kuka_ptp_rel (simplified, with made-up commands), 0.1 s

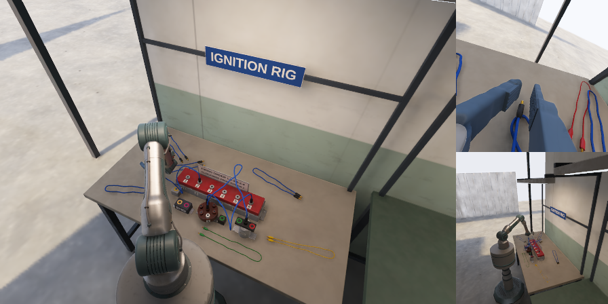R joints -13 62 99 128 48 10, 678 305 86, 49 72 -49, 85 -51 11, 20. Torso joints 265. Base. Camera -274 -226 1179, 70 4 -71, 7 -100 2

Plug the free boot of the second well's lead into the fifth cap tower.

PTP_REL {A1 -0.01, A2 0.89, A3 -0.54, A4 0.25, A5 0.22, A6 -0.37}
